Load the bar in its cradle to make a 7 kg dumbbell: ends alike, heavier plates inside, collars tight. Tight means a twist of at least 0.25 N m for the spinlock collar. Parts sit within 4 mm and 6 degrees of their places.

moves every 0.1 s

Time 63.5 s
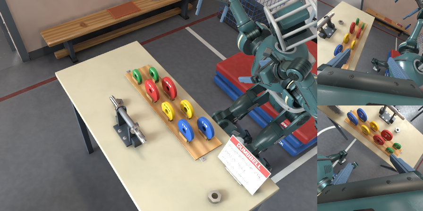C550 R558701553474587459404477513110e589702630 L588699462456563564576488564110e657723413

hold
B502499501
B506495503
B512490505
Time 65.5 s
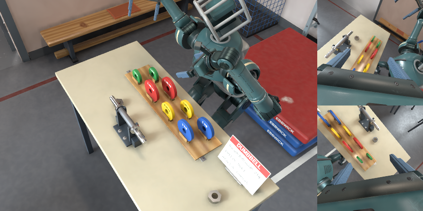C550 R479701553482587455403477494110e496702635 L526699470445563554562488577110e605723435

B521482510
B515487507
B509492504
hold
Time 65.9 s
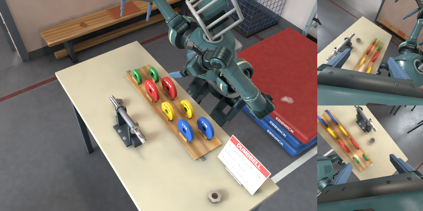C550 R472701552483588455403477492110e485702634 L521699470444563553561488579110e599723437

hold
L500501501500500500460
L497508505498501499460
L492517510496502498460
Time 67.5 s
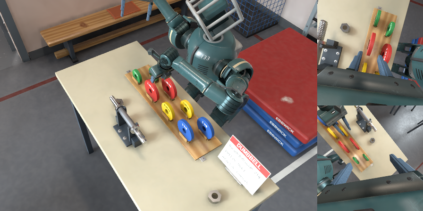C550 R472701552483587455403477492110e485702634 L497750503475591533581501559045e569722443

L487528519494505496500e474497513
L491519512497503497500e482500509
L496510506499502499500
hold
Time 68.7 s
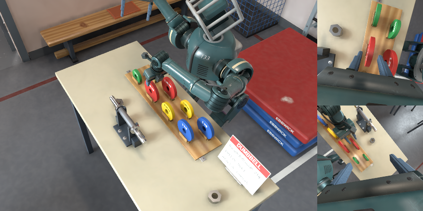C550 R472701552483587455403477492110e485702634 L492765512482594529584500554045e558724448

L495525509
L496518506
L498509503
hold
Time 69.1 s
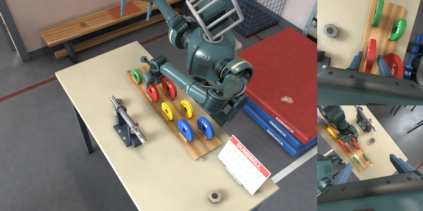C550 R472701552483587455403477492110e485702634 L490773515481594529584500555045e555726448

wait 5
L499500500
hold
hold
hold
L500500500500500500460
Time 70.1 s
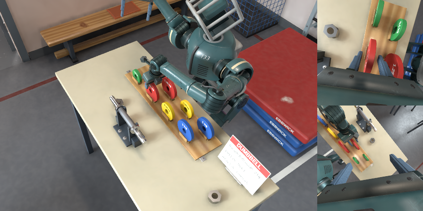C550 R472701552483587455403477492110e485702634 L490773515481594529584500555045e555726448

L500500500500500500460
L500500500500500500461
hold
hold
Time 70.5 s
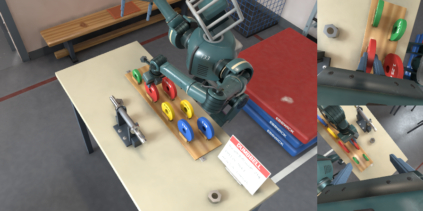C550 R472701552483587455403477492110e485702634 L490773515481594529584500555016e555726448

hold
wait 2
L500495499
L500485499
L500472497499498500500
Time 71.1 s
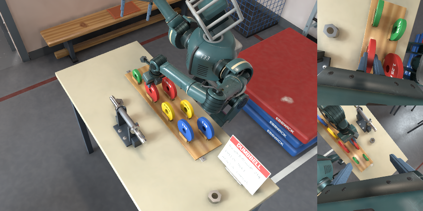C550 R472701552483588455403477492110e485702634 L490772514482594529584499555016e555726448

L500460493499493500500e507479506
L500459481499487499500e514478503
L501460465498482498500
L503467453498479497500
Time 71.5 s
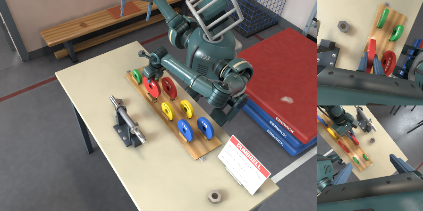C550 R472701552483587455403477492110e485702634 L490757507481595523573498568016e559718449

L503474448498478498500
L504482447498479498500
L505485446498479499500
L506486445498478499500
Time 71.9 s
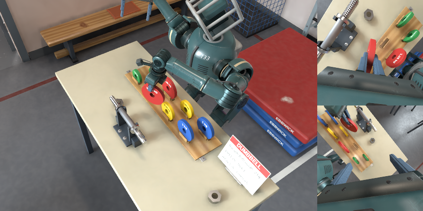C550 R472701552483587455403477492110e485702634 L491750484478596514549499587016e569717446

L508487444498478499500e521499493
L508489445498478500500e521498494
L510490446498478500500e520500494
L512491447499479500500e518502495
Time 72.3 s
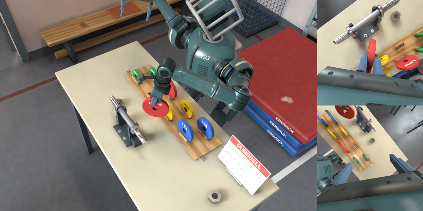C550 R472701552483587455403477492110e485702634 L495746461475597504518500598016e577717442

L513491446499479501500e518503495
L513494446498478502500e517503495
L512498447498478502500e515504495
L506506449499479503500e509507495
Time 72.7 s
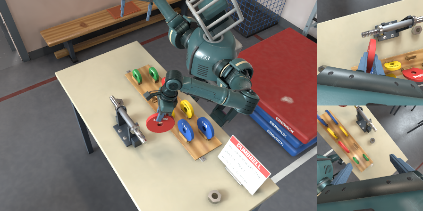C550 R472701552483588455403477492110e485702634 L499745440474596496490502599016e584719440

L496516453499479503500e501509496
L484524463499479503500e491508498
L475528475499480504500e482507499
L473525486499484504500e480506501
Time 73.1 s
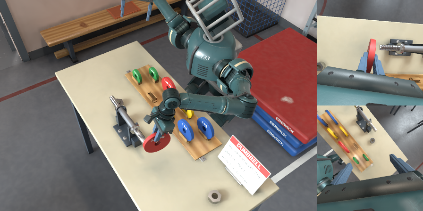C550 R472701552483588455403477492110e485702634 L496754421472595487460501592016e582723438

L477518494499488503500e482505502
L485509499500493502500e487502502
Le494499502
hold
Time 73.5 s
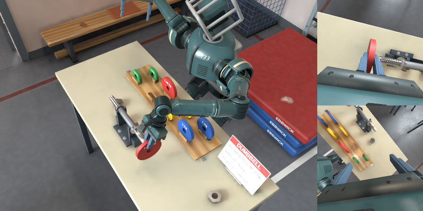C550 R472701552483588455403477492110e485702634 L488763418471594482446500584016e576725439

L500495502499500500500
L500495502
hold
R501500500
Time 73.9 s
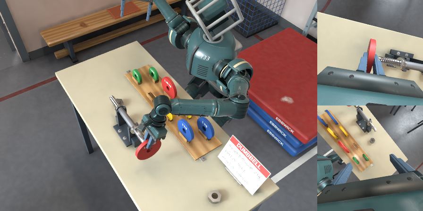C550 R472701552483588455403477492110e485702634 L487763418472594481446500584016e576724439

R502504497501499500500
R504510491503498500500e494501492
R508517484505497500500e489502485
R511525477506496499500e486503479
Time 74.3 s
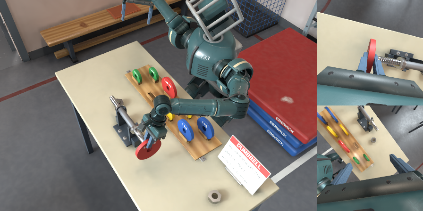C550 R473704549484589457403477490110e483702631 L487763418472594481446500584016e576724439

R515532472507494499500e483506474
R519537470507492498500e480509469
R524540470507490498500e478514466
R528543471507489497500e477518463
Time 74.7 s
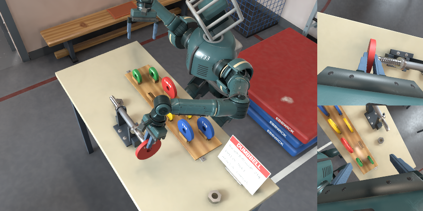C550 R480718537490593465404481478110e475706618 L487763418472594481446500584016e576724439

R531543473506489496500e478522462
R534541477504489495500e479527463
R536537482502489494500e481531465
R536532486500489494500e484531468
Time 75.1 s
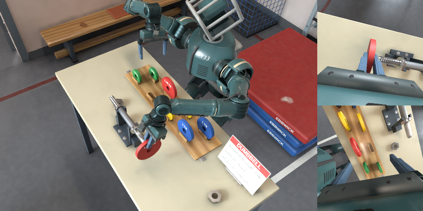C550 R495738525502596472409491460110e466717603 L487763418472594481446500584016e576724439

R533527490499490494500e487531472
R530522494499491493500e489530476
R525516496499493494500e492526481
R519511498499495495500e495520486
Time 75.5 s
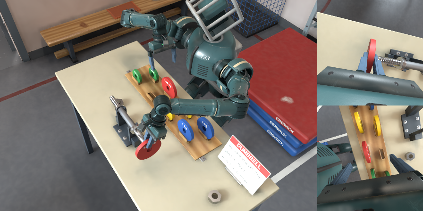C550 R508747521515595472414498448110e461729592 L487763418472594481446500584016e576724439

R512507499499497497500e497514491
R506503500499499498500
hold
hold
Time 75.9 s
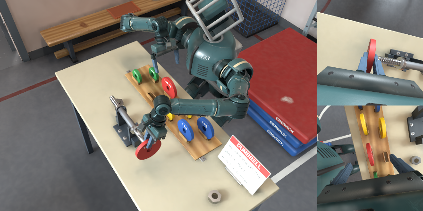C550 R511749521519594471416500446110e461733590 L487763418472594481446500584016e576724439

hold
hold
hold
R500499502
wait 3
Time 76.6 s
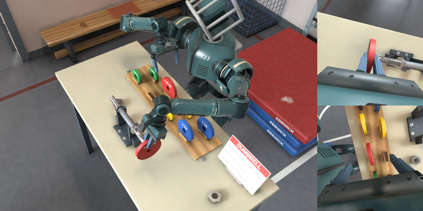C550 R511749521519594471416500446110e461732590 L487763418472594481446500584016e576724439

R501507500500500500460 L498495508500500501500
R503515500500500500460 L495495516501499501500
R504524499500500500460 L492495519
R505530498500500500460 L492495516
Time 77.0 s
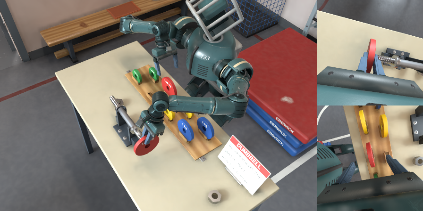C550 R512755521519594471416500446090e460735590 L485763423471594482445499584016e575724440

R505533496500500500460 L492496515
R505531495500499500463 L490496517
R505526495 L487495522
R505522495 L484495527
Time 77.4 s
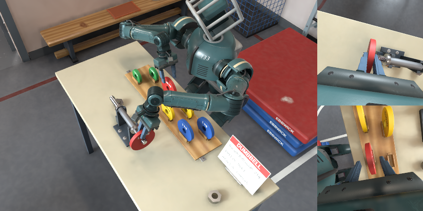C550 R514769518519594472416500445050e459742589 L480763432471594482445499584016e571723442

R504516496 L485496527
R503512497 L487496522
R502506498 L491496516
L494496511
